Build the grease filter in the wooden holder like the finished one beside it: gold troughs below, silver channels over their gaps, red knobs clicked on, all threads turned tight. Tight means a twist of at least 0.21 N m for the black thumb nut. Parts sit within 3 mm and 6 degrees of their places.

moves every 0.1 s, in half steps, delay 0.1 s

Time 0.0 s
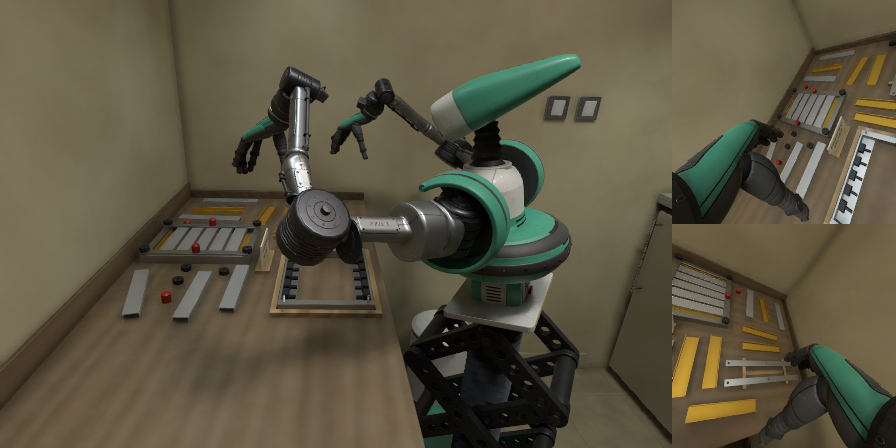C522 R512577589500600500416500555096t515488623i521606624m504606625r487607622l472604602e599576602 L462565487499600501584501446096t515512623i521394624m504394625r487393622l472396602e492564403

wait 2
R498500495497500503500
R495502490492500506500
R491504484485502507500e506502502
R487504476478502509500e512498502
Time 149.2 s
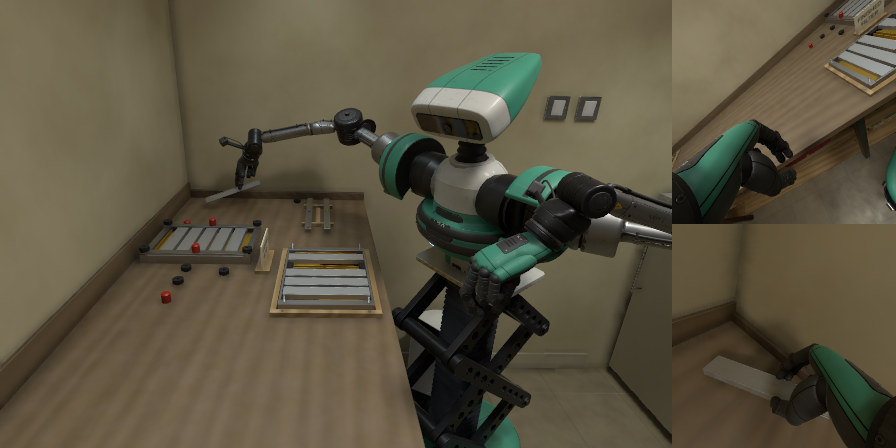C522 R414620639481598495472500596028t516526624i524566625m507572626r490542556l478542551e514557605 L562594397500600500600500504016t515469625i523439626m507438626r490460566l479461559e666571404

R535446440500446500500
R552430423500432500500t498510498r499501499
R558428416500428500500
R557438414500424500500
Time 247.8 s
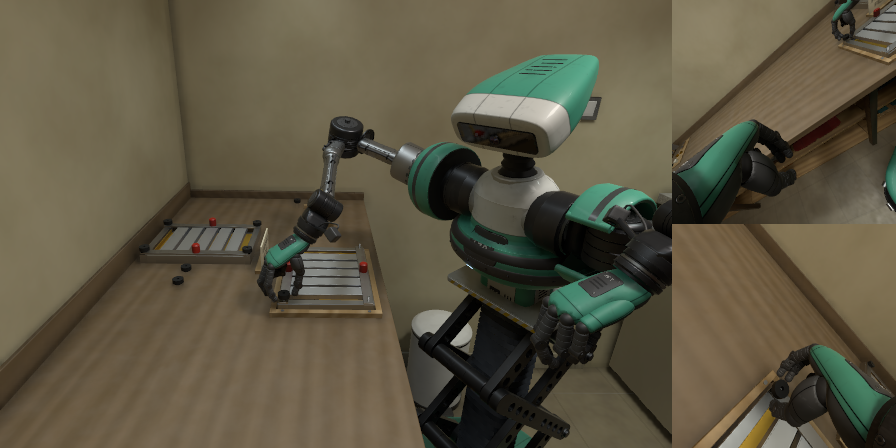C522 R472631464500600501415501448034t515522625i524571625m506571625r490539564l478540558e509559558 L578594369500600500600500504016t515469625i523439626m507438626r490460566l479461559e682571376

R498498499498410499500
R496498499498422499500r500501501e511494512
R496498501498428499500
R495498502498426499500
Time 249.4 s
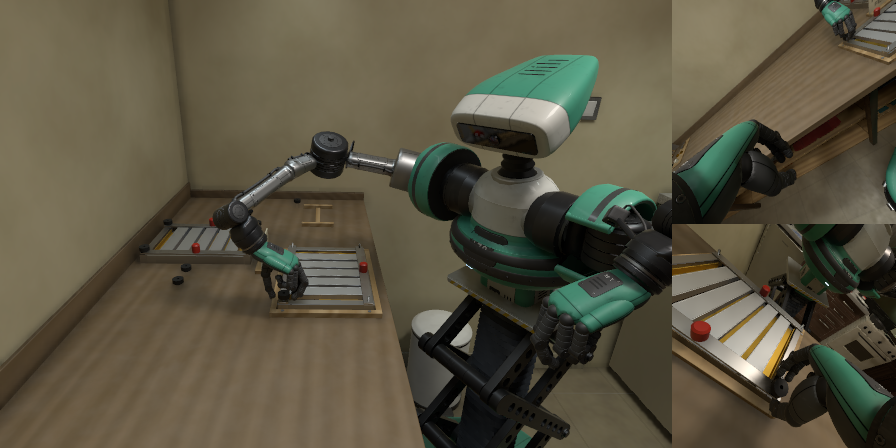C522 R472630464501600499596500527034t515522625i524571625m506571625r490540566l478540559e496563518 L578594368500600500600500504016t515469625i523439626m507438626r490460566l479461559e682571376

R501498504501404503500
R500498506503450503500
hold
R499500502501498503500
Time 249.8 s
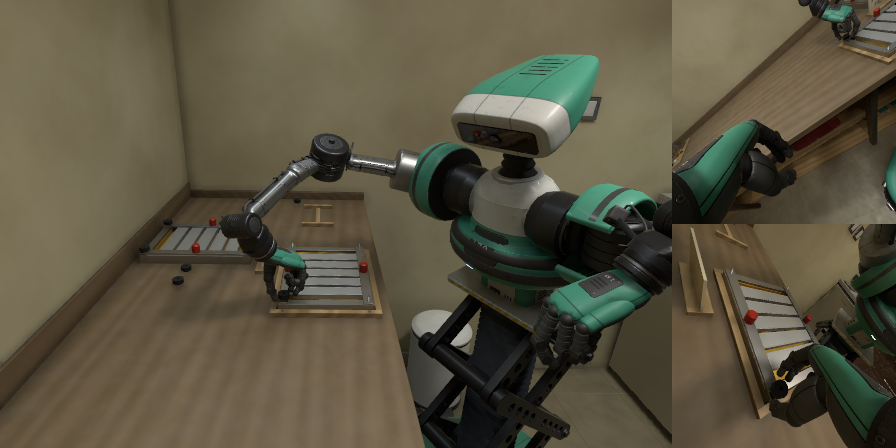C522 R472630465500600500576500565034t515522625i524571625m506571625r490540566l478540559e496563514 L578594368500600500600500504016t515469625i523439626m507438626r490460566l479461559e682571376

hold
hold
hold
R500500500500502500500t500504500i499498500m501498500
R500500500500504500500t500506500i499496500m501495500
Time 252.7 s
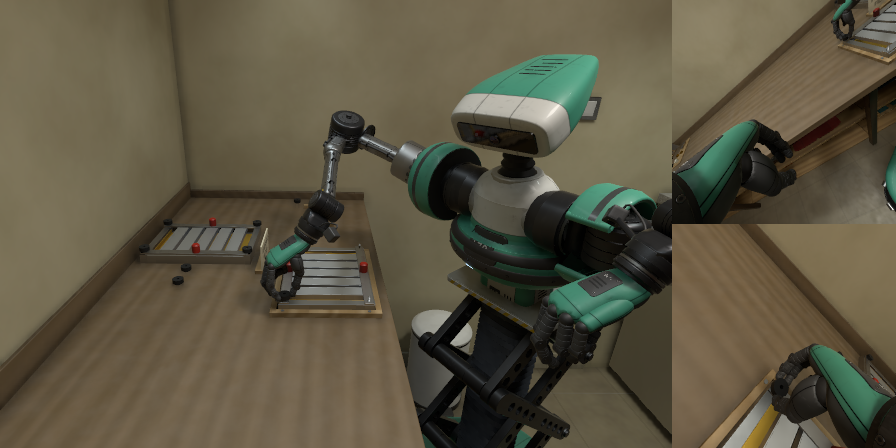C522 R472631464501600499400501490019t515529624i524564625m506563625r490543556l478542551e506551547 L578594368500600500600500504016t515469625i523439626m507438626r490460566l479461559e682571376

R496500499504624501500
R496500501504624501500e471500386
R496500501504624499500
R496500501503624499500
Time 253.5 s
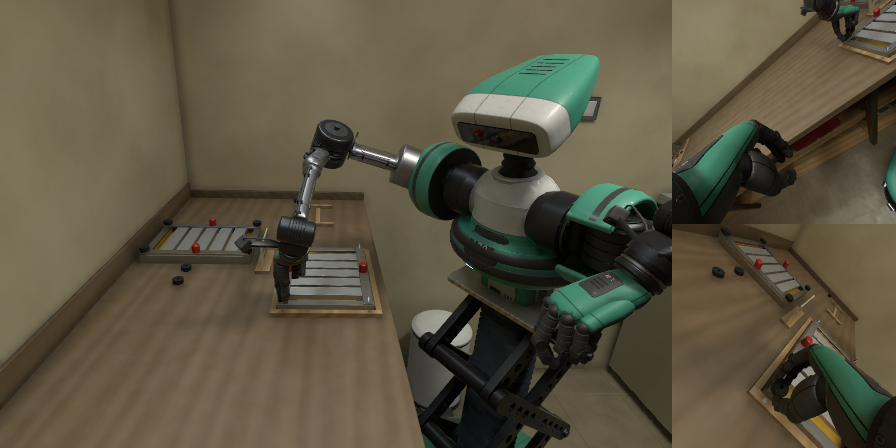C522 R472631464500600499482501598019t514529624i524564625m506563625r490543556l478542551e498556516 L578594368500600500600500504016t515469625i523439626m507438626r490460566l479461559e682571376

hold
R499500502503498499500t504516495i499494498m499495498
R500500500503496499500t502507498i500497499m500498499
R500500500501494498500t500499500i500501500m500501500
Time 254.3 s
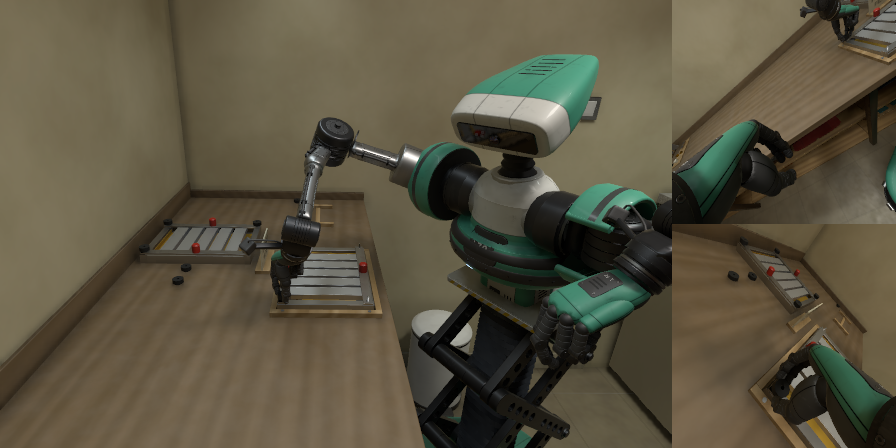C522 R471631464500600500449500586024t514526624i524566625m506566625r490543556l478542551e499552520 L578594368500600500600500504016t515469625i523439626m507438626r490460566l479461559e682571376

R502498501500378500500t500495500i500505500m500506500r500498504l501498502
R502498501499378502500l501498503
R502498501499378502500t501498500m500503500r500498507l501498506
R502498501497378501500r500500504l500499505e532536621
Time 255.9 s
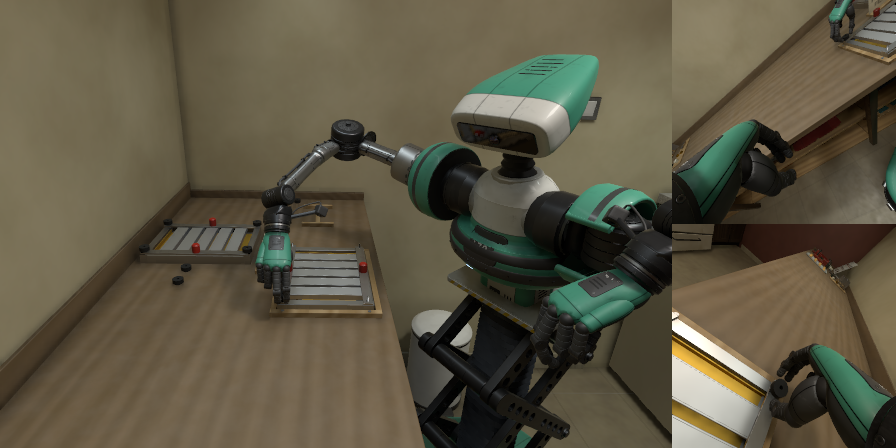C522 R471631465500600501519501402034t515522624i524571625m506571625r490540566l478539559e507561555 L578594368500600500600500504016t515469625i523439626m507438626r490460566l479461559e682571376

R501500498498382499500
R501500498498378499500
R501500498500378500500
R501502498502378501500
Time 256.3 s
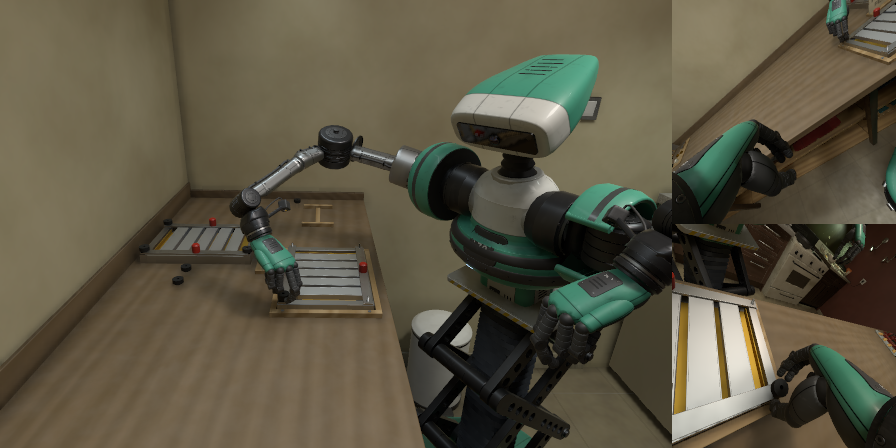C522 R472631464500600500586500450034t515522624i524571625m506571625r490540566l478539559e499563536 L578594368500600500600500504016t515469625i523439626m507438626r490460566l479461559e682571376

R500500500501378503500
R500500500501376503500
R499500502501376503500
R501500504501388503500e498508451
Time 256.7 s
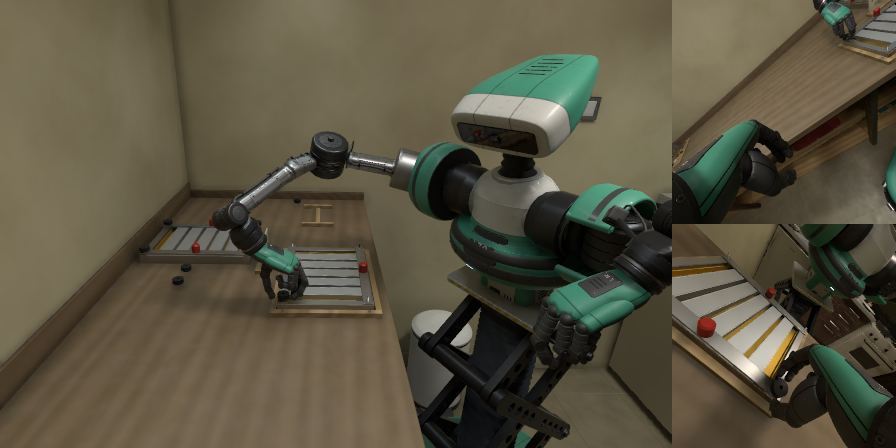C522 R472631464500600499594500534034t515522624i524571625m506571625r490540566l478539559e496563517 L578594368500600500600500504016t515469625i523439626m507438626r490460566l479461559e682571376

R501498504501430503500
hold
hold
R499500502
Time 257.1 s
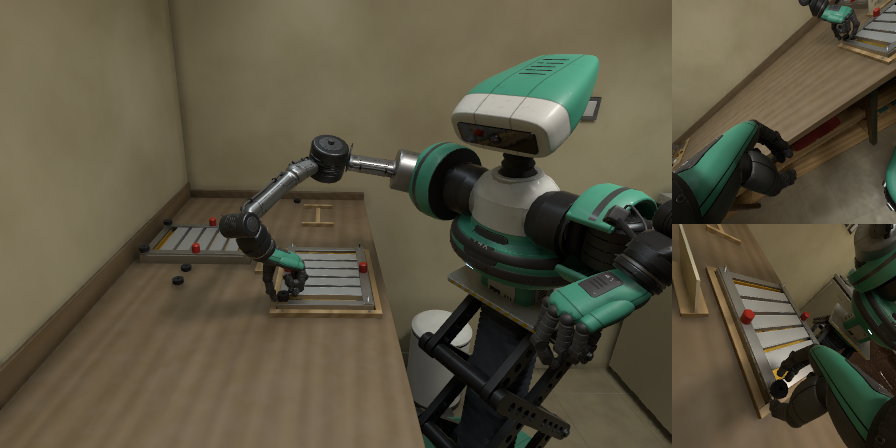C522 R472630464500600499580500561034t515522624i524571625m506571625r490540566l478539559e496564514 L578594368500600500600500504016t515469625i523439626m507438626r490460566l479461559e682571376

Rt500501500i500499500m500499500
Rt500505500i500496500m500495500
R499500502502504501500
R499500502502506501500t500504500i500496500m500495500
R500500500502508501500t500504500i500496500m500495500
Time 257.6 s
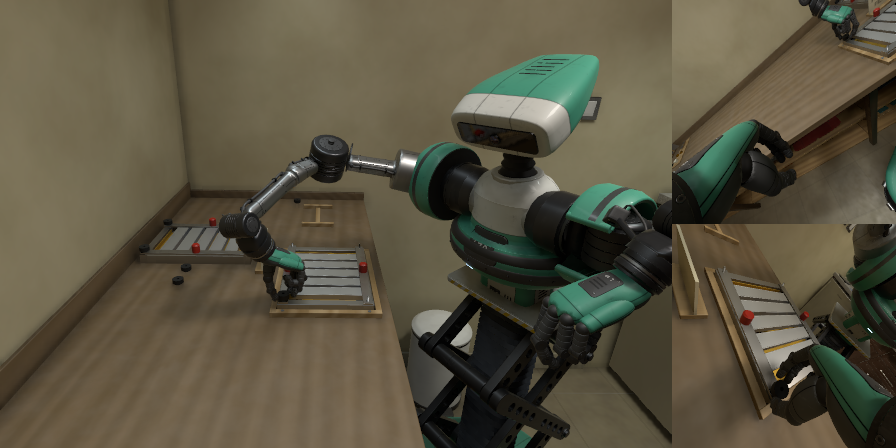C522 R472631465500600500581500559026t515526624i524567625m506567625r490540566l478539559e496564514 L578594368500600500600500504016t515469625i523439626m507438626r490460566l479461559e682571376

R500500500500542500500t500499500i500496500m500495500e501490509
R500500500500586500500i500495500m500495500
R499500502500616500500i500495500m500500499
R499500502498624499500t500503499i499499499m500499499
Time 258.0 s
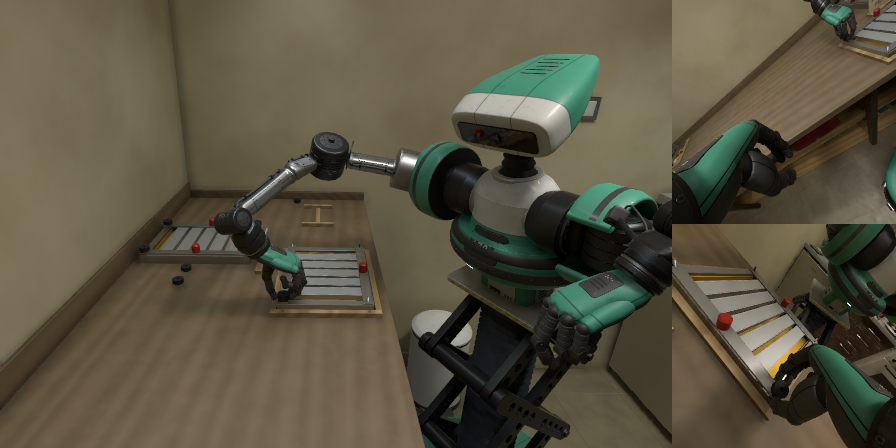C522 R472631465499600501599500512023t515525624i524563625m506563626r490540566l478539559e496563520 L578594368500600500600500504016t515469625i523439626m507438626r490460566l479461559e682571376

R497498501497624501500t501511498i499498499m500496498r500500499l501500499
R498496499497624501500t502517496i499495498m500492497r500500497l501500497
R498496499498624499500t502516496i499493498m500490497
R500496500498624499500i499492498m499489496r500500497
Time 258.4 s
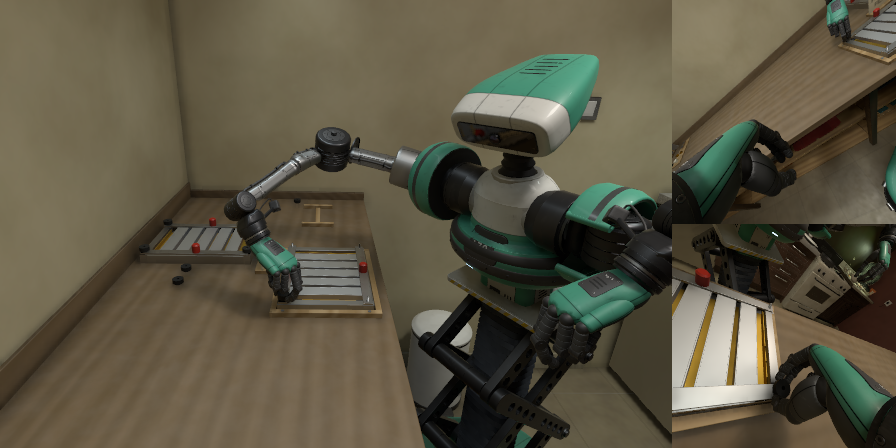C522 R472631465499600501573501432019t516529624i524562625m507565625r490540563l479539557e500563542 L578594368500600500600500504016t515469625i523439626m507438626r490460566l479461559e682571376

R500496500497618501500t501514496r500500497l501500498
R500496500497612501500l501501498
R498496499497602501500t500514496r500500497l500501498
R500496500497588501500m500489496r500500497l500500498
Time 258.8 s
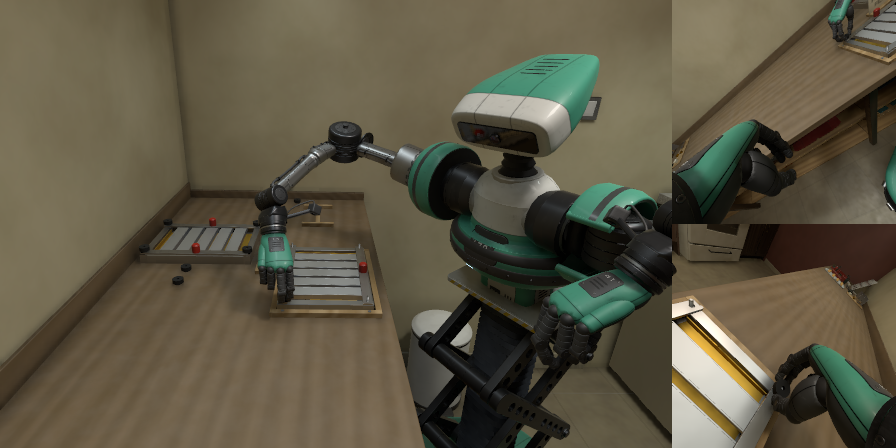C522 R472631465500600502503502400019t516529624i524562625m506564626r490540561l479540555e509561558 L578594368500600500600500504016t515469625i523439626m507438626r490460566l479461559e682571376

R500496500497578501500
R500496500497574501500r500501497l500501498e517478512
R502498501500572500500
R502498501500572500500e501494498
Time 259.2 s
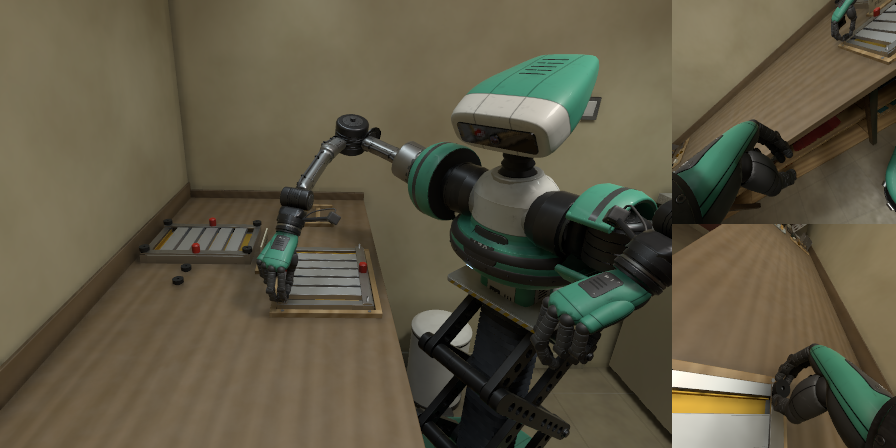C522 R472631464500600501452500412019t515530624i524562625m506565626r491541557l479541552e513556561 L578594368500600500600500504016t515469625i523439626m507438626r490460566l479461559e682571376

R502498501500572500500r499501499l500501499e492514497
R501498503500582500500
R501498503502594501500e473484455
R501498503502604501500r500502499
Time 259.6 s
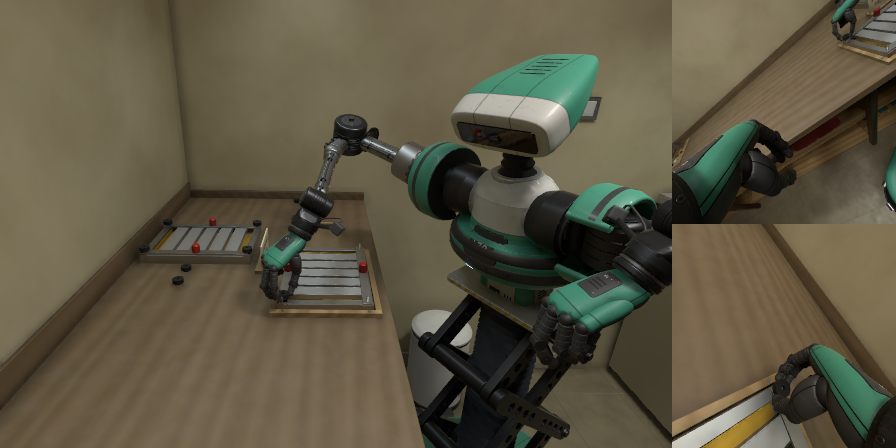C522 R472631465500600500412500453019t515530624i524562625m506565626r490542556l478542552e509556556 L578594368500600500600500504016t515469625i523439626m507438626r490460566l479461559e682571376

R502500501502614501500
R502500501502620501500
R502500501502624501500e465484380
R503500503502624501500
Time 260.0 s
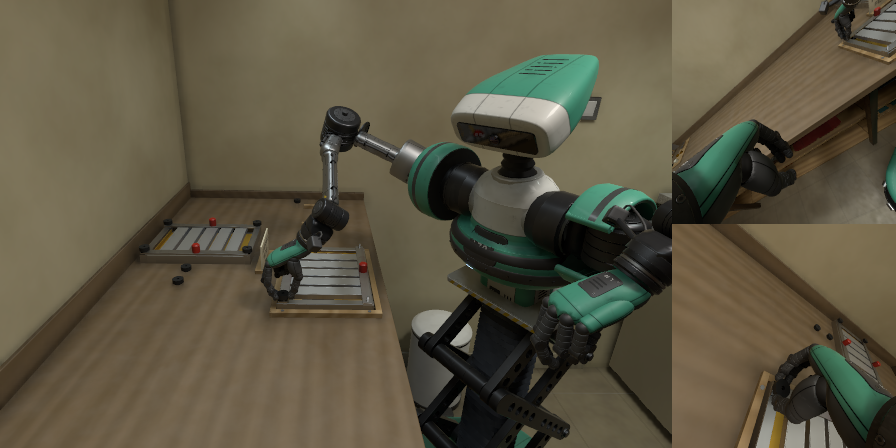C522 R471631464499600500406499534019t515529624i524562625m506564626r490543556l478542551e502550535 L578594368500600500600500504016t515469625i523439626m507438626r490460566l479461559e682571376

R503500503501622498500
R504500501501622498500
R504500501501622498500e484538431
R504500499501600498500e484550461 Le498502499
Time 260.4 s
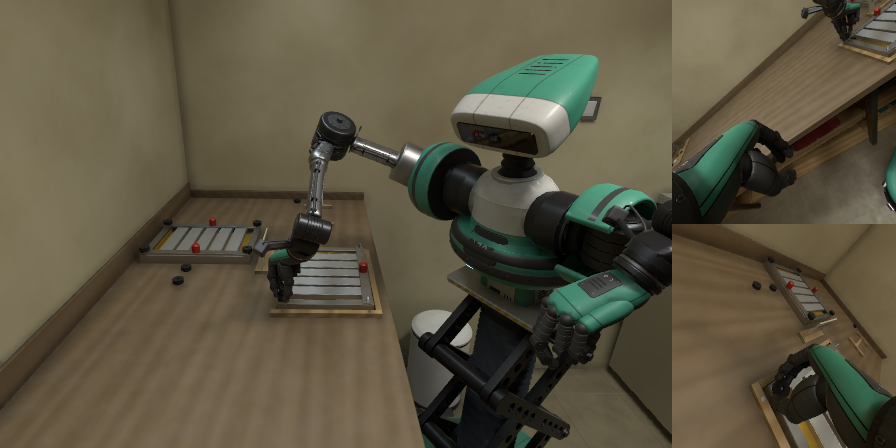C522 R471631465499600500465500594019t516529624i524562625m506564626r490543556l478542551e498553517 L578594368500600500600500504016t515469625i523439626m507438626r490460566l479461559e682571376

R504500501501554498500
R504500501500516500500
hold
hold
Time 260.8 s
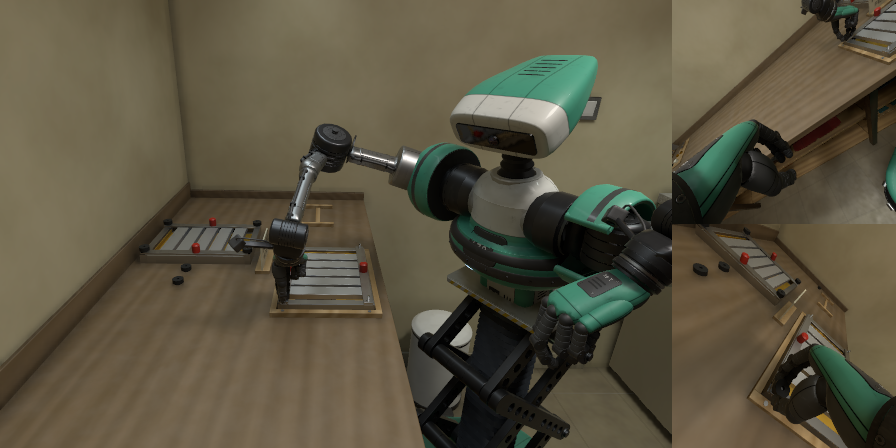C522 R472631465499600501489499599019t516529624i524562625m506564626r490543556l478542551e497557515 L578594368500600500600500504016t515469625i523439626m507438626r490460566l479461559e681571376

R502500501500496500500t499508498i499496499m500494498
R502500501500494500500t500501500i500499500m500499500
R502500501500492500500t500499500i500501500m500501500
R502500501498484499500t500499500i500502500m500502500
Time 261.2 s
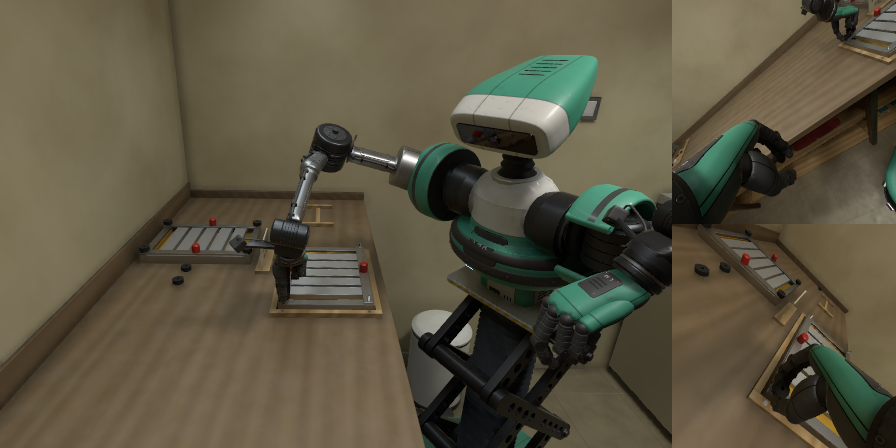C522 R472631465500600501487499599021t517528624i524562625m506564626r490543556l478542551e497557515 L578594368500600500600500504016t515469625i523439626m507438626r490460566l479461559e682571376

R500500500498448499500t499498500i500502500m500502500e508472520
R499500502500410500500t499498500i500503500m500503500
R501496503499388502500t499494500i500507500m500506500r500499502l500499502
R503500503500384500500t499494500r500498506l500499503
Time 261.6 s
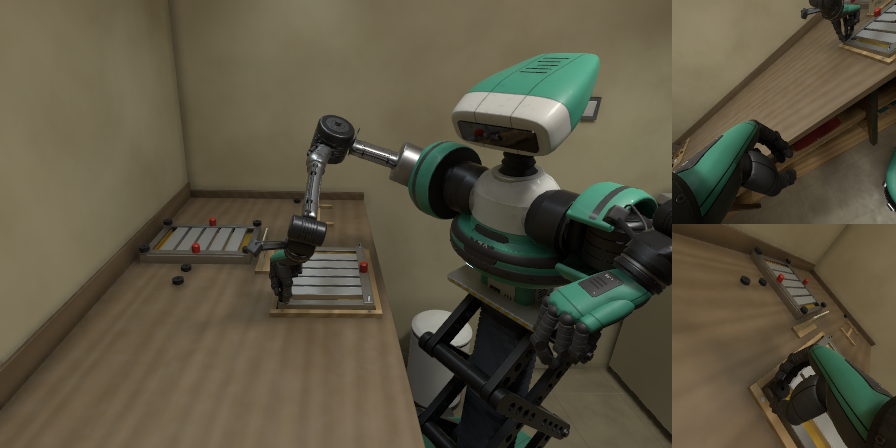C522 R472631465500600501439499579028t516525624i524566625m506568626r490543556l478541552e499552522 L578594368500600500600500504016t515469625i523439626m507438626r490460566l479461559e682570376

R500498500500384500500t499497500r500499504l500499503
R500498500500384500500t499500500r500497504l501499505e522508607
R500498500497384501500m500500499r500498504
R500498500497384501500l501499504
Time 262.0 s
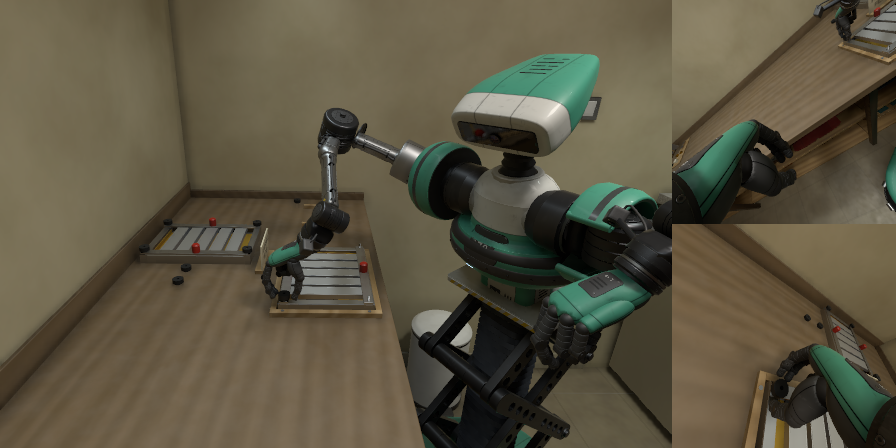C522 R472631465500600501400500498034t515522624i524571625m506571625r490539563l479540557e504552543 L578594368500600500600500504016t515469625i523439626m507438626r490460566l479461559e682571376

R500496500497384501500
R499498502500388500500r500500502
R500498500500402500500l500500501e532510553
R498498499498416499500r500501501e523484525
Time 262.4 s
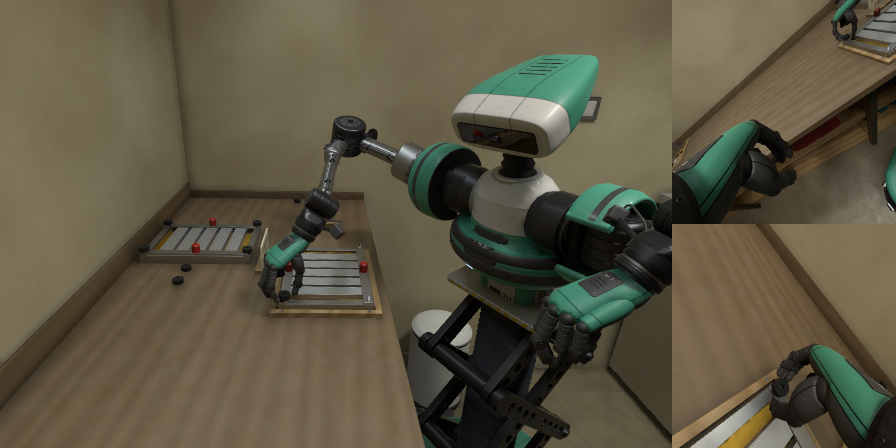C522 R472631465500600502424501435034t515522624i524571625m506571625r490539565l479539559e511558559 L578594369500600500600500504016t515469625i523439626m507438626r490460566l479461559e682571376

R498498499498426499500r500501501e514480509
R497498501498430499500
R497500503500430500500
R495498502499428502500
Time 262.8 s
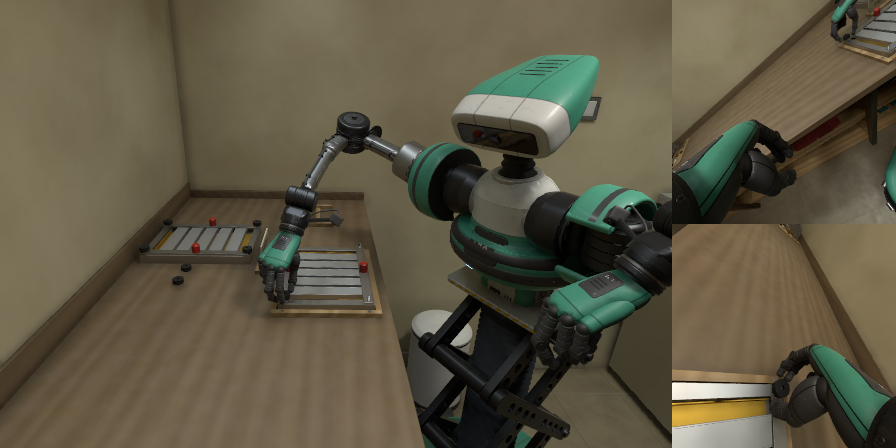C522 R472631465500600501465501406034t515522624i524571625m506571625r490540566l479539560e512557561 L578594368500600500600500504016t515469625i523439626m507438626r490460566l479461559e682571376

R497500501500422500500
R500500500500414500500
R501500498498406499500
R501498498498396499500
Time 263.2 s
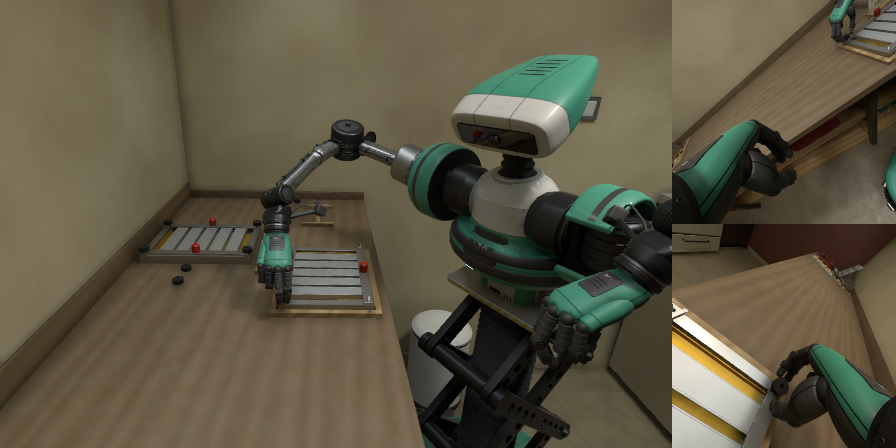C522 R472631465499600501524501403034t515522624i524571625m506571625r490540566l479539560e507561555 L578594368500600500600500504016t515469625i523439626m507438626r490460566l479461559e682571376

R501500498500388500500
R501500498500384500500
R501500498500384500500
R500500500500384500500
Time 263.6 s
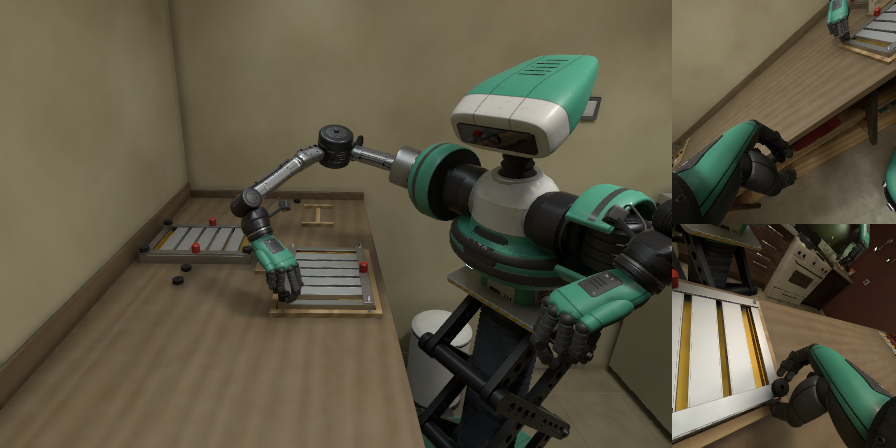C522 R472631465499600500587501450034t515522624i524571625m506571625r490540566l479539560e499562536 L578594368500600500600500504016t515469625i523439626m507438626r490460566l479461559e682571376

R502502501502384501500
R500502500502384501500
R499502502502384501500
R499500502501382503500e500502445
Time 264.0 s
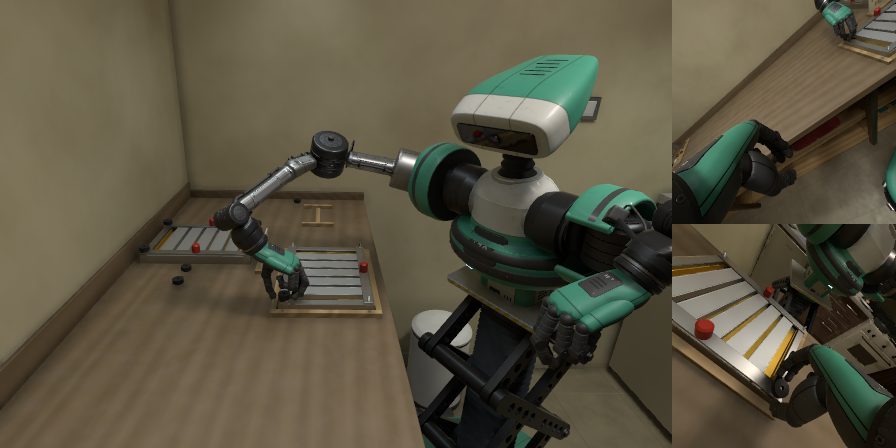C522 R472631465501600499596500529034t515522624i524571625m506571625r490540566l479539560e496563518 L578594368500600500600500504016t515469625i523439626m507438626r490460566l479461559e682571376

R501498504502392505500e500506470
R501498504503434503500
R499500504501476503500
hold
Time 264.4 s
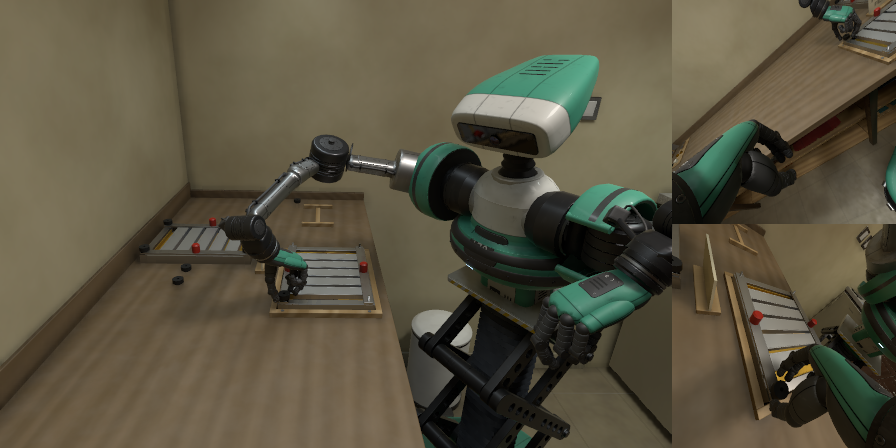C522 R472631465500600500570500572034t515522624i524571625m506571625r490540566l479539560e496564514 L578594368500600500600500504016t515469625i523439626m507438626r490460566l479461559e682571376

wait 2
Rt500501500i499499500
R500498500500502500500t500505500i499495500m500496500
R500498500500504500500
R500500500500506500500t500505500i500495500m500496500
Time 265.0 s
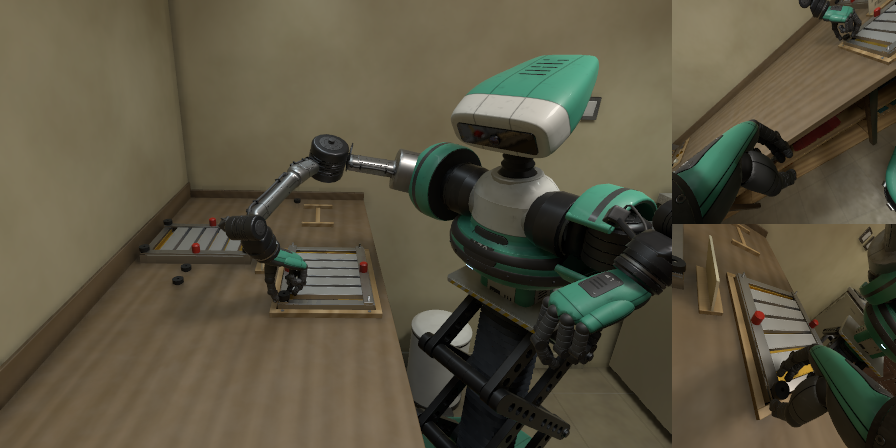C522 R472631465500600500570500571030t515524624i523568625m506570625r490540566l479539560e496564514 L578594368500600500600500504016t515469625i523439626m507438626r490460566l479461559e682571376

R500500500500512500500t500501500i500495500m500496500
R499500497500548500500t500499500i500495500m500496500e499496502
R499500497500588500500i500495500m500496500e501492522
R498500499500612500500t500501500i500499500m500501500
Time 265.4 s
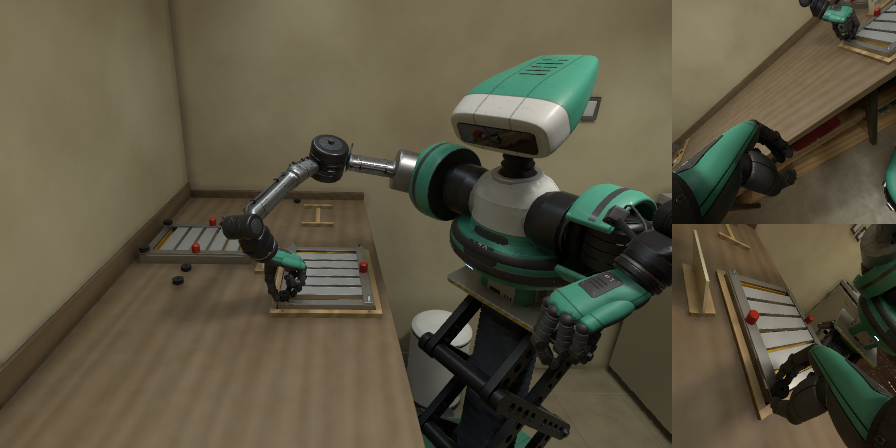C522 R472631465499600500585500553024t515526625i524564626m506565625r490540566l479539560e496563516 L578594368500600500600500504016t515469625i523438626m507438626r490460566l479461559e682571376

R499500502500616500500t501508499i499496499m500498499r500500499l500500499
R500498500498616499500t501514497i499494498m500495498r500500497l500500497
R500498500498616499500t501517495i499491497m499491497l501500497
R498496499498616499500r500500497
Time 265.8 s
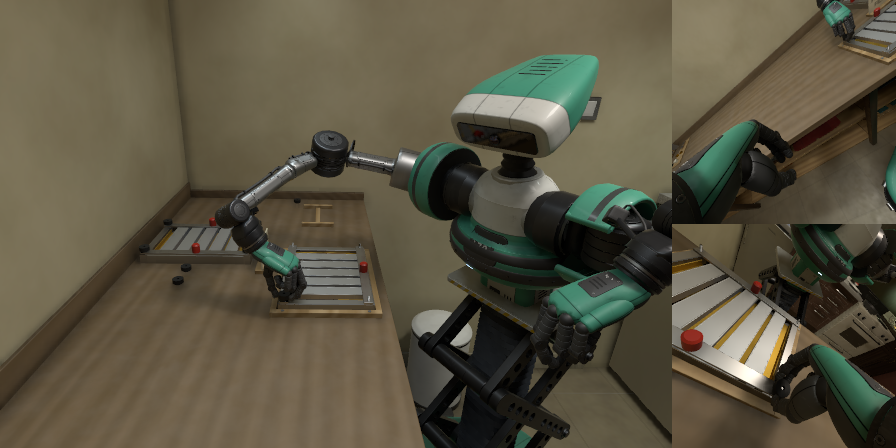C522 R472631465499600501597501474020t516529624i524563626m507566625r490540564l479539558e498563532 L578594368500600500600500504016t515469625i523439626m507438626r490460566l479461559e682571376

R498496499498616499500t501515496i498490497m499490497r500500497l501501498
R498496499497616501500l500500498
R498496499499614502500r500500497l500500498
R498496499499604502500r500500497l500500498
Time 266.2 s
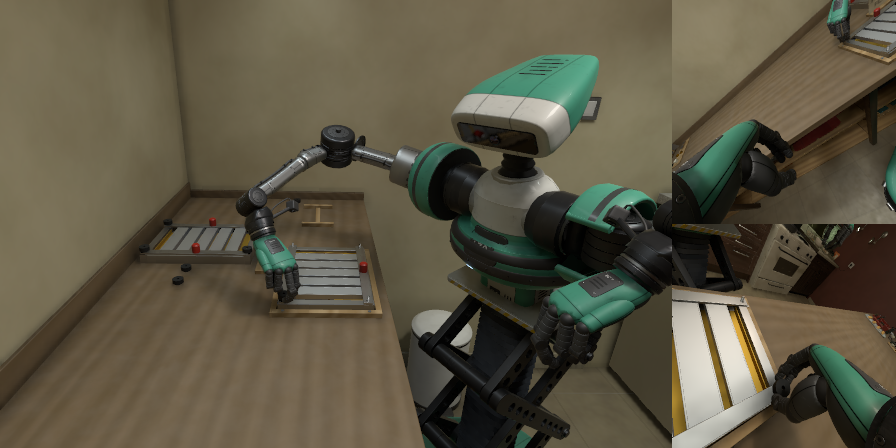C522 R472631465500600501546501411019t516530624i524562626m506565625r490540561l479540555e505562552 L578594368500600500600500504016t515469625i523439626m507438626r490460566l479461559e682571376

R500496500499596502500
R500496500498588499500t500516495r500501497l500501498
R501496498498580499500e523482525
R501498498500574500500
